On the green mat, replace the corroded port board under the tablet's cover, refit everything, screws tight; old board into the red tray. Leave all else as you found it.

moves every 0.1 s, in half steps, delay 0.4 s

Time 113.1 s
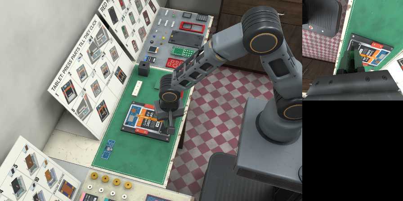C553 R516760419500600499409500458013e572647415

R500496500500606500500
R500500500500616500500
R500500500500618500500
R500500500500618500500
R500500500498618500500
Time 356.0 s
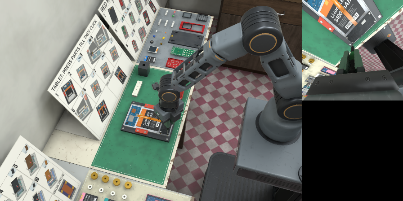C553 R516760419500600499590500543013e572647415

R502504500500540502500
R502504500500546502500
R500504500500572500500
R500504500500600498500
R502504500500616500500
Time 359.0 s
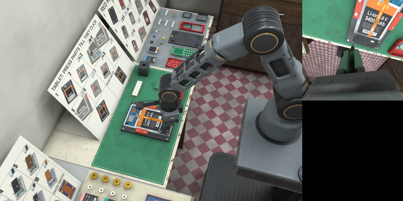C553 R516759419500600499461501592013e573646415

R502500501500380500500
R502500501500388500500
R500500500500430500500
R500500500500474500500
R500500500
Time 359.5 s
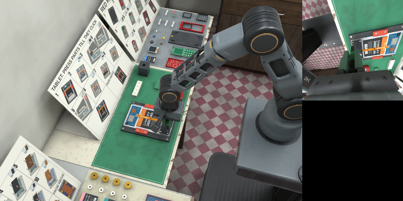C553 R516759419500600500400500509013e573646415

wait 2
R500504500
R500510500500506500500
R500508500500546500500
R500504500500592500500
R498504500500616500500
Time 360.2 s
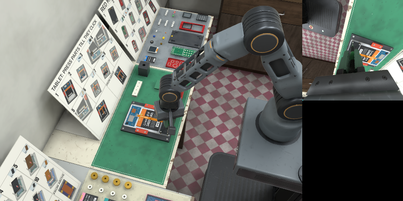C553 R517759419500600500402500478013e573646415

R498504500500620500500
R498504500500618500500
R498504500500620500500
R500504500500620500500
R500504502500620500500
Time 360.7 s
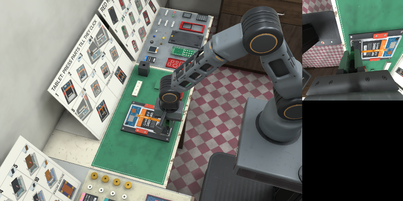C553 R516760419500600500409500542013e572647415

R500504502500620500500
R500504502500620500500
R500504502500620500500
R500504502500620500500
R500504502500620500500
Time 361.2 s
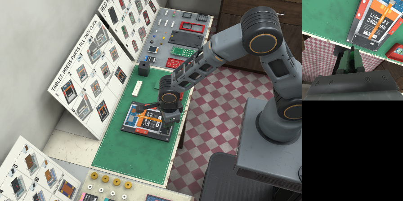C553 R516760419500600500495500600013e572647415

R502504501500620500500
R502504500500620502500
R502504500500620500500
R502504500500620500500
R502504500500620500500
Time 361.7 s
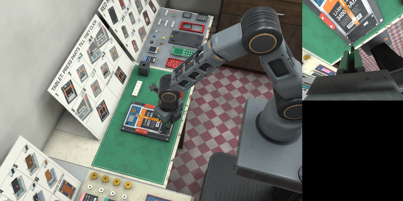C553 R516760419500600500586500551013e572647415

R502504500500620500500
R502504500500620500500
R501504498500620500500
R501504498500612500500
R500498500500570500500
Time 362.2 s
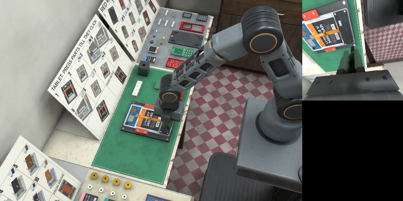C553 R517760419500600500585500448013e572647415

R500492500500520500500
R500490500500458500500
R500494500500408500500
R498498500500386500500
R499500502500382500500
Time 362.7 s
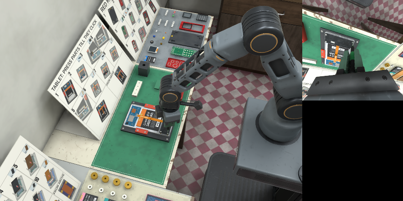C553 R517760419500600500517500402013e573646415

R500502502500382500500
R500502500500382500500
R498500500500382500500
R498500500500382500500
R498500500500382498500
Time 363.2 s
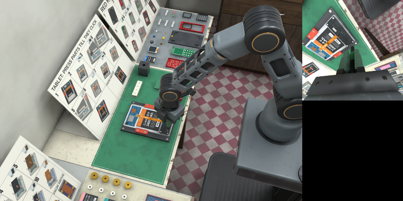C553 R517759419500600500586500450013e573646415

R498500499500382500500
R498500499500382500500
R500500498500380500500
R500500498500380500500
R500500498500382500500
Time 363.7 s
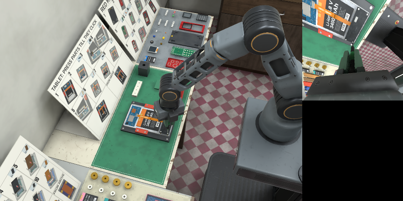C553 R516759419500600499585500552013e573646415

R500500500500382500500
R500500500500382500500
R502500500500382500500
R501500498500380500500
R502500500500380500500
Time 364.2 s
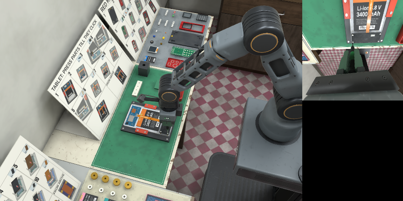C553 R516759419500600499493501600013e573646415

R500502500500382500500
R502502500500382500500
R502500500500390500500
R502500500500430500500
R500500502500474500500
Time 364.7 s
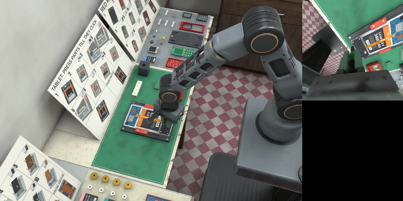C553 R516759419500600500408500540013e573646415

hold
hold
R500504498500500500500
R500508498500506500500
R500508500500546500500
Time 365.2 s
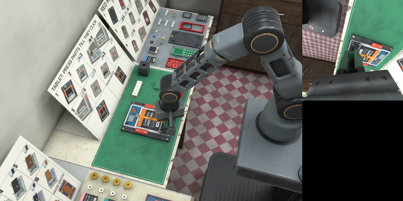C553 R517760419500600500403500478013e573646415

R500506500500588500500
R498504500500608500500
R498504500500614500500
R498504500498616500500
R500504500498616500500
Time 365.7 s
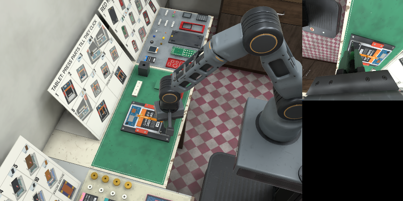C553 R516760419500600500400500499013e572647415

R500504500500614500500
R500504500500608500500
R500504500500578500500
R500504500498546500500
R500504500498528500500
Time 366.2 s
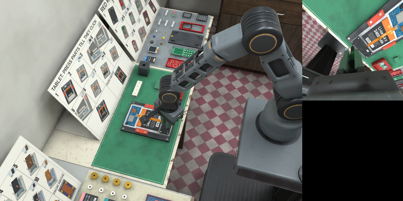C553 R516760419500600500448500585013e572647415

R500504500498524500500
R500504500500524500500
R500504500500524500500
R500504500500524500500
R500504500500524500500
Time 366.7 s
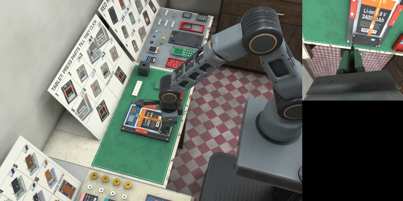C553 R516760419500600500499500600013e572647415

R500504500500524500500
R500504500500524500500
R500504500498524500500
R500504500498524500500
R500504500500524500500
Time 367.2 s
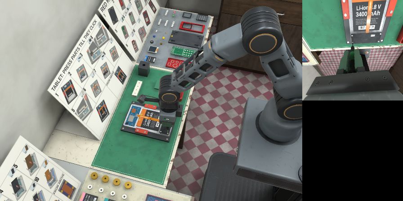C553 R516760419500600500521500598013e572647415

R500504500500524500500
R500504500500524500500
R500504500500524500500
R500504500500524500500
R500504500500524500500
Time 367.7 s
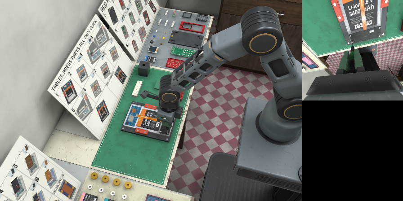C553 R516760419500600500541500591013e572647415

R500500500500494500500
hold
hold
hold
hold
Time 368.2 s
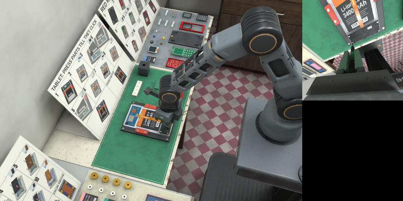C553 R516760419500600500556500583013e572647415

R500494500500496500500
R500488500498488500500
R496484501498466500500
R491484504500442500500
R485488504500416500500
R485492504500398500500
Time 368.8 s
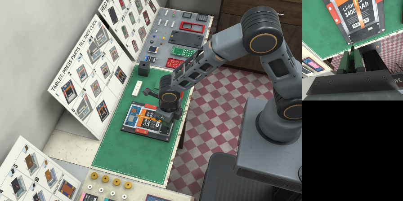C553 R516759419500600500547500588013e573646415

R485494504500390500500
R483494504500388500500
R485496504500388500500
R486498503500392500500
R492502502500404500500
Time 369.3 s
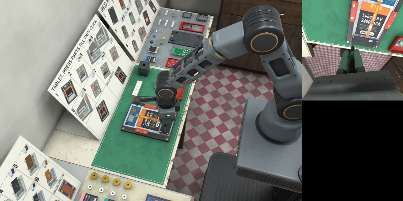C553 R513756420500600499472501596013e573646416

R496506501500418500500
R500506500500444502500
R500504500500468502500
hold
R500500500500496500500
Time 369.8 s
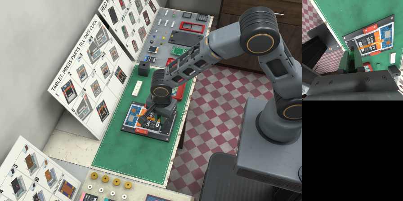C553 R510756421500600499407501536013e571648416

hold
hold
hold
hold
hold
